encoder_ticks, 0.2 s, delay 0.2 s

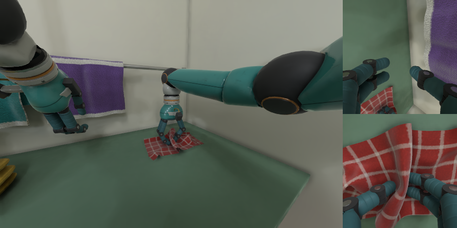R joints 76 19 -34 44 48 -97 -70, 611 -126 875, 1 0 -100, -13 99 0, 14, tips 0 -14 142, 12 17 144, -12 17 144. L joints 79 56 -66 119 41 -83 -97, 547 141 1002, 71 1 -70, 70 3 71, 29, tips 0 23 145, 12 -23 147, -12 -23 147. Torso joints 482. Base. Head -14 14. Camera 199 -23 1087, 94 -24 -24, -24 -97 0
2912,2262,1664,2553,2597,940,1255,14,0,-14,142,12,17,144,-12,17,144,2946,2688,1297,3402,2515,1103,950,29,0,23,145,12,-23,147,-12,-23,147,482,0,0,2048,1888,2207

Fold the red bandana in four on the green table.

2913,2261,1663,2551,2597,941,1255,22,0,-20,145,12,20,146,-12,20,147,2946,2688,1297,3401,2515,1103,949,30,0,23,145,12,-23,147,-12,-23,147,482,0,0,2048,1888,2207
